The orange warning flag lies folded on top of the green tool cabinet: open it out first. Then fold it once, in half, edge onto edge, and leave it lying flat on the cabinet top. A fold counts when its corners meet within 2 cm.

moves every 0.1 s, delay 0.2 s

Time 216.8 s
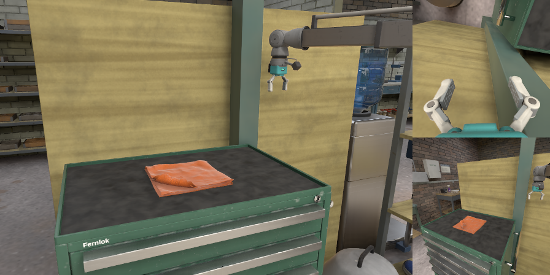C515 R572530556500600500417500445070e590482539

hold
R499500494
R496500485500501500494
R493500473
R490500463500501500492
R488500456500502500500
R485500451500503500494
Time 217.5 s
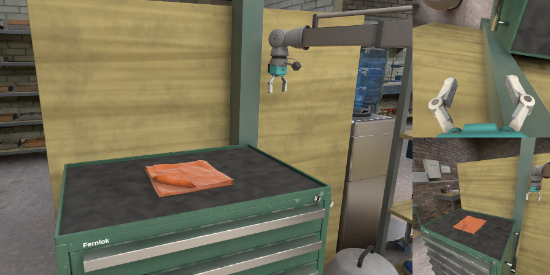C515 R569530546500600500416500446062e588482529

R483500450500503500500
R481500451500502500494
R478500452500502500500
R475500453500503500494
R473500454500503500500
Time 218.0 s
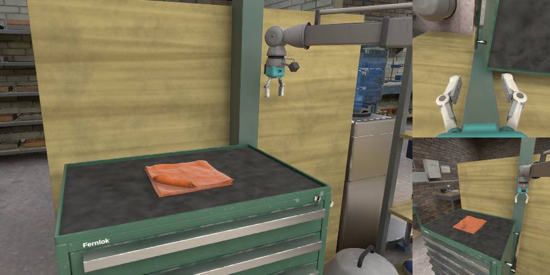C515 R560530521500600500414500450052e582482509

R471500456500503500495
R469500457
R467500458499502501496
R467500458499503501500
R467500458500503500496
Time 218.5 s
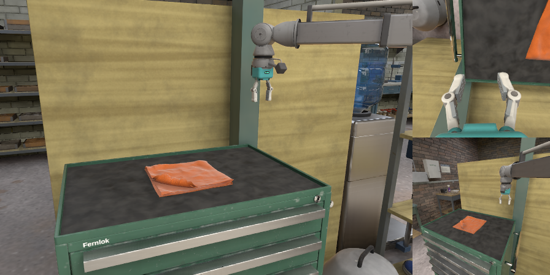C515 R541530494500600500411500455041e564482483

R466500459500503500500
R465500461499503500497
R464500462499503500500
R463500462500502501497
R461500462500502501500
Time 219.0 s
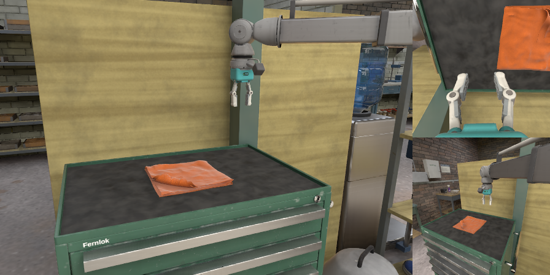C515 R524530474500600500409500460035e550482467

R461500464500503500500
R463500469500503500500
R468500475
R476500482499501500500
R485500488499501500497
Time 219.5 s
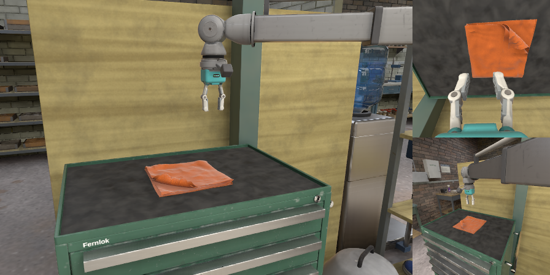C515 R503530455500600501407500464032e529482450

R492500494
hold
hold
R500500500
hold
hold
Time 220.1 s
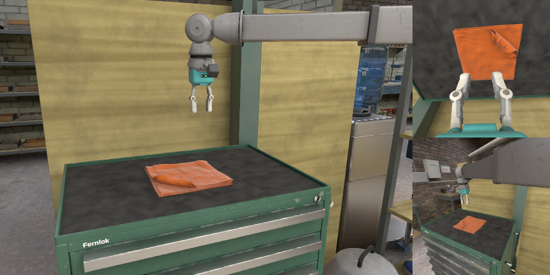C515 R497530450500600500406500465029e521482446

hold
R500502500
R500507500e501507499
R500514500e501514499
R500520500e501519499
R500526500e501522499
R500528500e501522499
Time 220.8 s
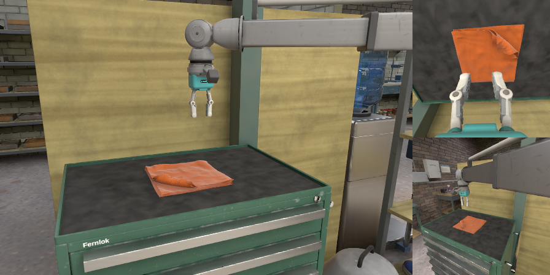C515 R497535450500600500406500465029e521485446

R500528500e501521499
R500528500e501521499
R500527500e501521499
R501527500e501521499
R501528500e501521499
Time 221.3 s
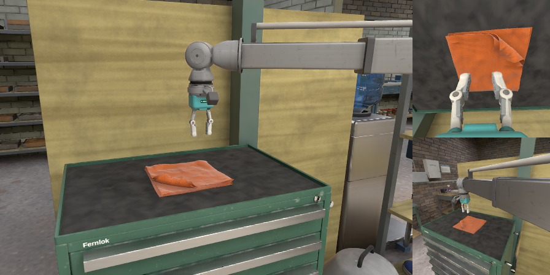C515 R497549450500600500406500465029e521500446

R500527500e500521499
R500527500e500521499
R500524500e500521499
R500518500e500518499
hold
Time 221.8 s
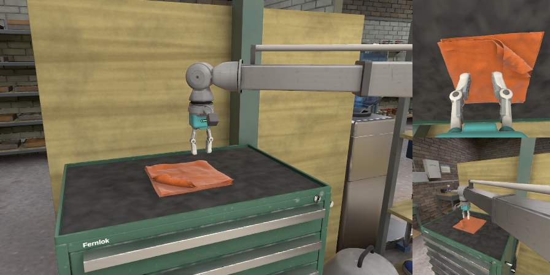C515 R497560450500600500406500465029e521510446

hold
hold
R500500500
hold
hold
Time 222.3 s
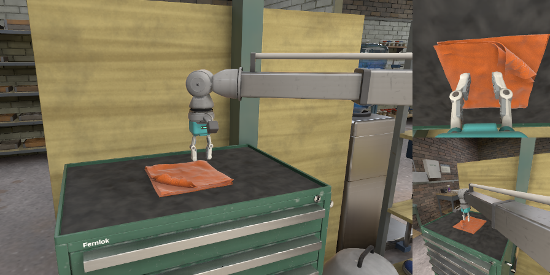C515 R497563450500600500406500465029e521514446

R500503500e501504499
R500511500e501511499
R500520500e501518499
R500525500e501522499
R500527500e501522499
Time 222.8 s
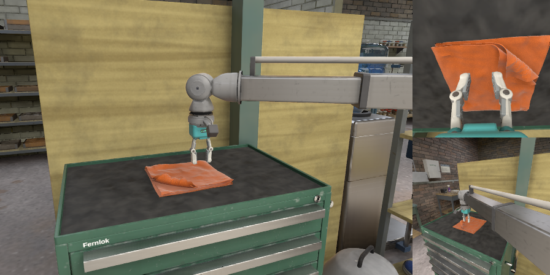C515 R497568450500600500406500465029e521519446

R500526500e501522499
R500523500e501521499
R500516500e501516499
hold
R501499500
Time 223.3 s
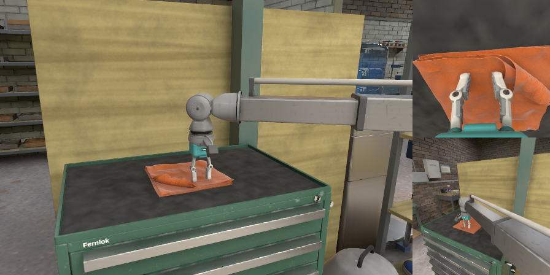C515 R496580450500600500406500465029e521531446

hold
hold
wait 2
R500501500
R500502500
hold
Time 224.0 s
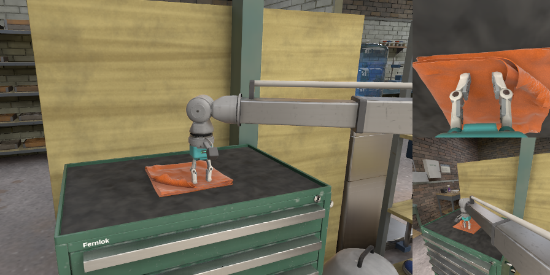C515 R497580450500600500406500465029e521531446

hold
hold
R500500499
R500502500
R500502500
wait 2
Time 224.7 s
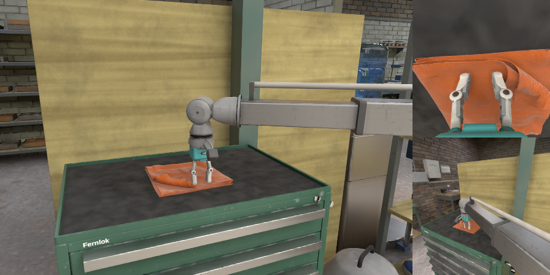C515 R497581450500600500406500465029e521532446

hold
R500501500
R500502500
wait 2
R500501500
hold
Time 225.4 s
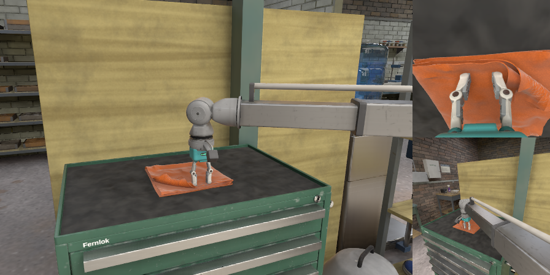C515 R497581450500600500406500465029e521533446

R500503500
hold
hold
hold
R502502492
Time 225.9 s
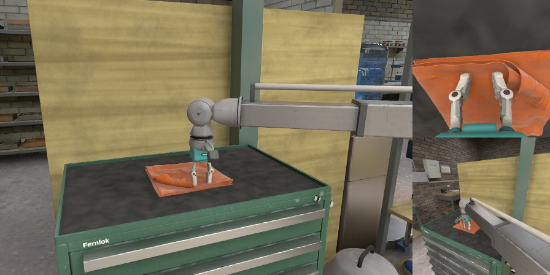C515 R497581450499600500406499465030e521533446

R506502484
R509502476
R510502473
R511502472
R511501471
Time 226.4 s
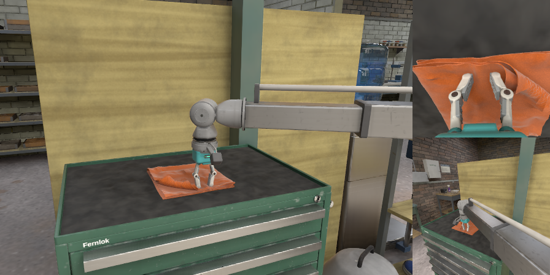C515 R500582443499600500406500465028e525533438

R511501471
R511501473
R509500479500500500500
R506500486
R502500493
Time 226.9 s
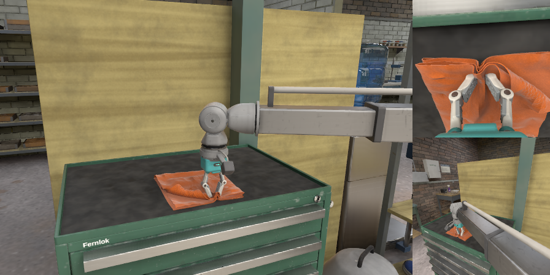C515 R506582429500600500406500465026e531533425

hold
hold
R500500499500500500507
hold
hold
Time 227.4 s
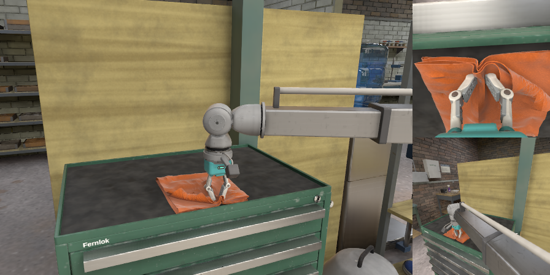C515 R506582427500600500406500465026e532533424

hold
R500500500500500500505
hold
hold
hold
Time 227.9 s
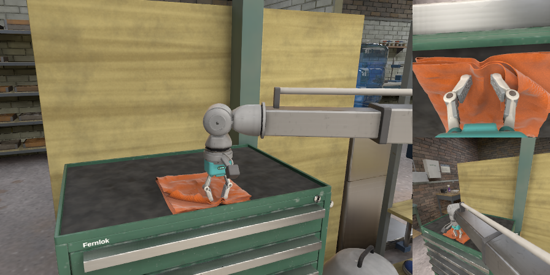C515 R506582426500600500406500465042e532533424

R500498500
R500491500e499491501
R500484500e499484501
R500481500e499481501
R500485500e499485501
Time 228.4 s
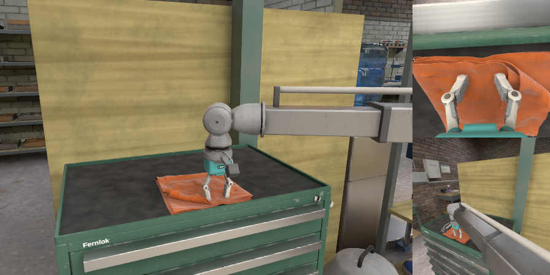C515 R506580426500600500406500465043e532530424

R500493500e500493501
hold
hold
hold
hold
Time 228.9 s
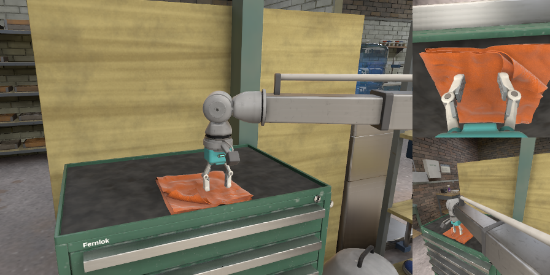C515 R506575426500600500406500465044e532526424

R493499504500500500497
R484499509500500500492
R474500515
R468500518500500500491
R467500519
R471500517500500500497
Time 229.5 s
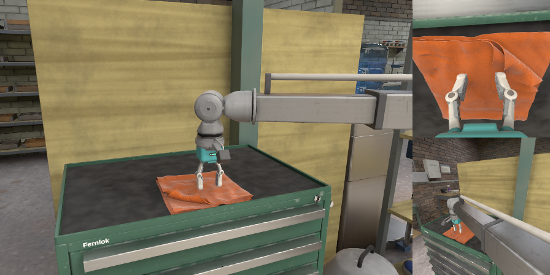C515 R500575430500600500406500465036e525526427

R480500512
R488500507
R494500503
hold
hold
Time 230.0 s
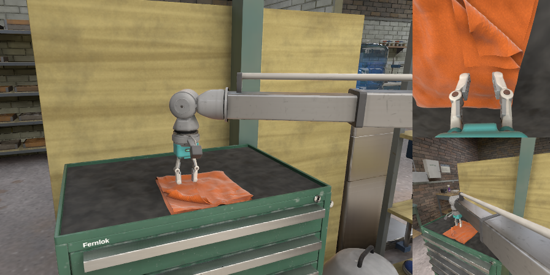C515 R487575438500600500406500465030e512526435

hold
hold
R503500497
R505499495
R504499496
hold
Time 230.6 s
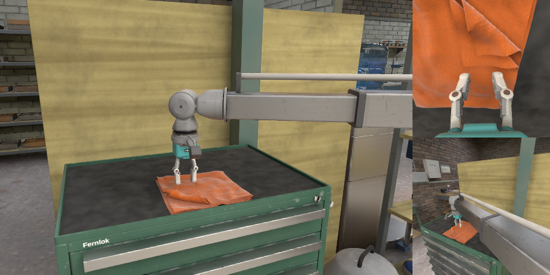C515 R487575437500600500406500465030e512526434

hold
R500501500
R500505500e499505500
R500512500e499512500
R500515500e500516500
R500513500e500513500
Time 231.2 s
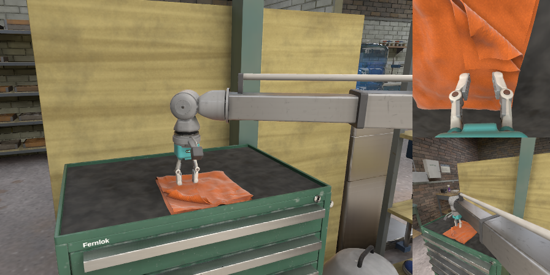C515 R487576437500600500406500465030e513528433

hold
hold
hold
hold
hold
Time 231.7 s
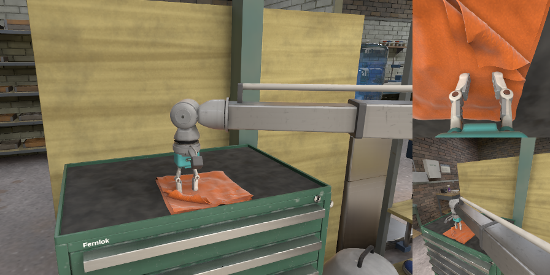C515 R487580437500600500406500465030e513532433

hold
R500500500
R500501500
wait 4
R500499500
hold
hold
hold
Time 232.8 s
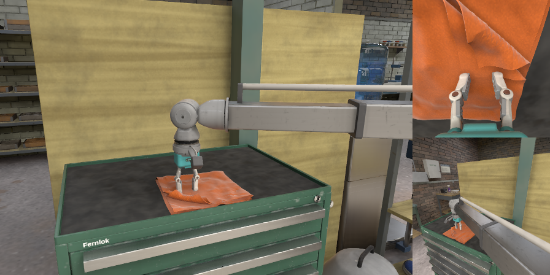C515 R487581437500600500406500465030e513532433

R500499500500500500490
R500499500500500500490
R500500500500500500490
R500500500500500500496
R500500500500500500490
hold
R500499500500500500490
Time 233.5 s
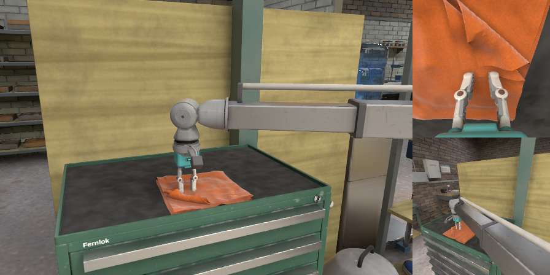C515 R487580437500600500406500465022e512532433

hold
hold
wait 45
R501500499500500500494
R501500499500500500494
R500500500500500500494
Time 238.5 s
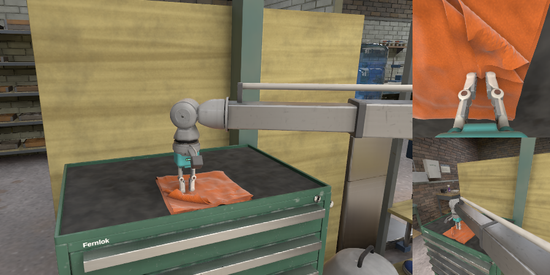C515 R487580437500600500406500465012e513531433

hold
hold
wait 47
R500498500
R500492500e500492500
R500484500e500484500
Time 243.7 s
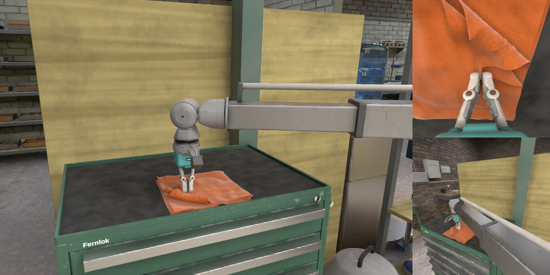C515 R487580437500600500406500465003e513531433

R500478500e500480500
R500478500e500479500
R500484500e500485500
hold
hold
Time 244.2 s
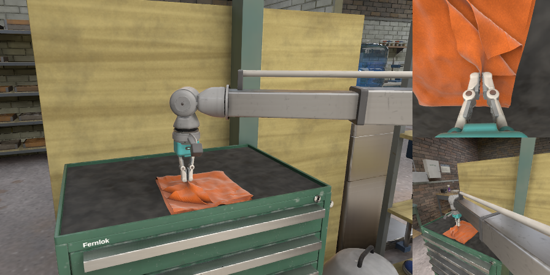C515 R487572437500600500406500465003e512523433

hold
hold
R500500499
R497500493
R494500486
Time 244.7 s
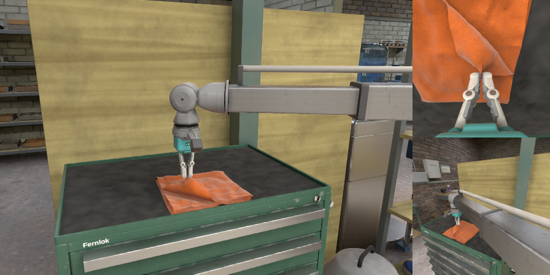C515 R487570437500600500406500465003e512522433

R491500479
R488500475
R487500474
R489500475
R492500482
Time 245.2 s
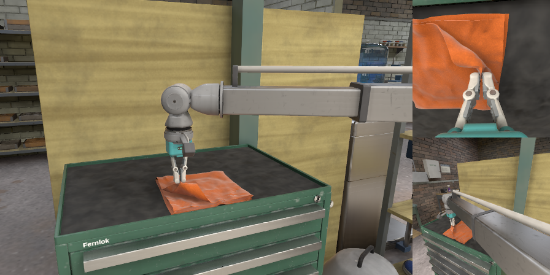C515 R482570427500600500406500465003e509522426

R495500489
R498500494
hold
hold
hold
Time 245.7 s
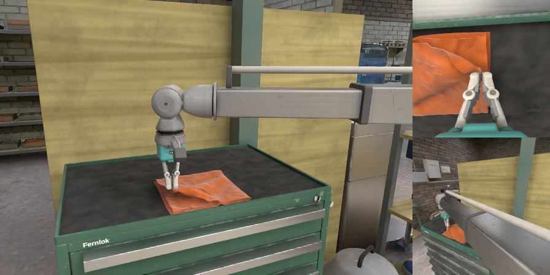C515 R479570419500600500406500465003e505522418

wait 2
R496500508500496500500
R492500517500491500500
R487500527500486500500
R484500534500482501500
R482500541501479502500
